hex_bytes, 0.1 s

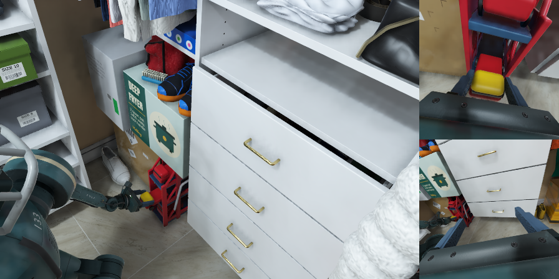R -45 923 257, 47 26 85, 87 0 -49, 110. L -213 1273 910, 68 49 55, 63 1 -78, 66. Camera 1508, 5 69 72, 100 -7 0

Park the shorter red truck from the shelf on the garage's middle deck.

8008008008008008000008538038AB80080080080A
